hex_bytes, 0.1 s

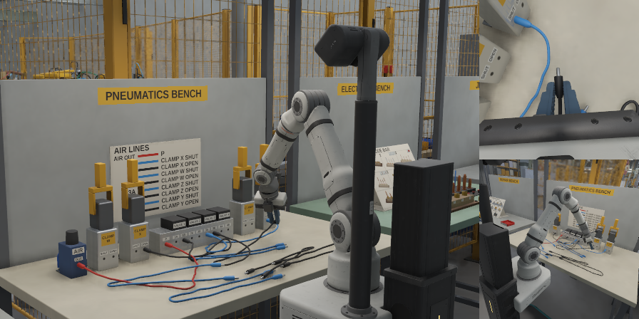R 132 549 2193, 18 87 45, 93 -1 -36, 12. Base. Camera 633, 0 15 99, 100 0 0

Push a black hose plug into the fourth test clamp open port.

86B81D840876805742FFF800800800
